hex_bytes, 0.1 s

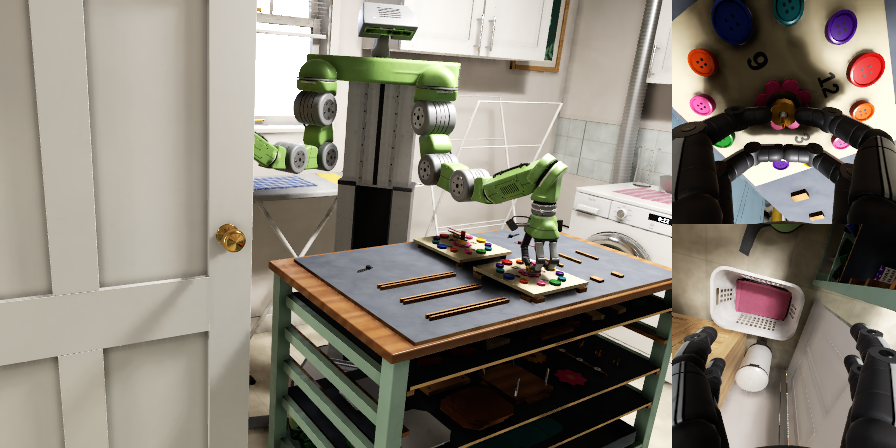R -295 442 1591, 0 100 0, 72 0 -69, 126, tips 18 -74 147, 18 74 147, -18 74 147, -18 -74 147. L 545 477 1359, 6 100 1, -4 0 100, 19, tips 19 16 130, 18 -18 131, -18 -7 126, -18 6 126. Base. Camera 522, 2 27 96, 100 -6 0

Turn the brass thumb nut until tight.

8008008008008008000008008008008008008008008008008008008008067CD7FF82C80BACEF80800800800800800800800800800800800800800800800
